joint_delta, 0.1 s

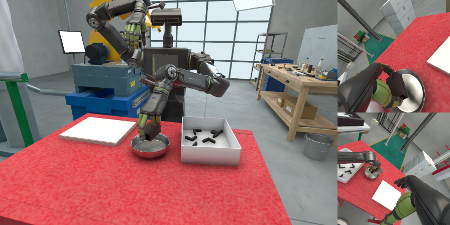R joints 142 29 -86 108 -74 96 -100, 357 -58 390, 0 0 -100, 100 0 0, 96, tips 15 -12 123, 21 106 124, 4 106 125, -13 107 122, -28 104 102. L joints 73 21 -62 77 48 -75 34, 635 77 90, 0 -1 -100, -97 25 0, 64, tips 15 -12 124, 24 -84 125, 6 -98 125, -10 -43 56, -22 -41 51. Torso joints 459. Camera 1216 278 399, -91 -20 -36, -22 97 1

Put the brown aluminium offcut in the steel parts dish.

L498500500501499501501485t501492500i499509500r500500500l500500500
